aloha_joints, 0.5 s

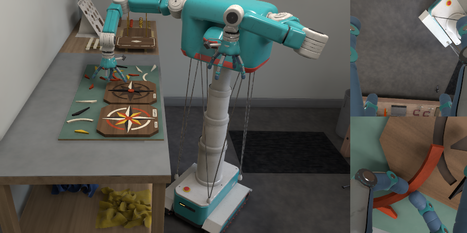R joints 43 84 -67 106 82 -65 7, 377 -457 51, 0 -1 -100, 90 44 0, 6, tips 0 -10 112, 85 0 117, 0 10 112, -86 0 116. L joints 79 58 -54 113 -81 103 -18, 405 207 293, 0 0 -100, 0 -100 0, 126, tips 0 73 123, 73 0 123, 0 -73 123, -73 0 123. Torso joints 539. Base. Camera 1548 732 793, -73 -47 -50, -57 82 5
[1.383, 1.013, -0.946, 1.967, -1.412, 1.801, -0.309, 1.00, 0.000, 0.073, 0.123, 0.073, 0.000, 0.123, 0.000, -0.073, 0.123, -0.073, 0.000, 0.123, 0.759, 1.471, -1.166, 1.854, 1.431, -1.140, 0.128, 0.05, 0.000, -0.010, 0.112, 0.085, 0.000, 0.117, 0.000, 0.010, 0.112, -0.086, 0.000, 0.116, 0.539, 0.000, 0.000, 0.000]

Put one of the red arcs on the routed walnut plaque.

[1.382, 1.014, -0.946, 1.967, -1.412, 1.800, -0.309, 1.00, 0.000, 0.073, 0.123, 0.073, 0.000, 0.123, 0.000, -0.073, 0.123, -0.073, 0.000, 0.123, 0.878, 1.206, -1.147, 1.774, 1.347, -1.303, 0.671, 0.00, 0.000, -0.007, 0.109, 0.085, 0.000, 0.117, 0.000, 0.005, 0.108, -0.086, 0.000, 0.116, 0.539, 0.000, 0.000, 0.000]
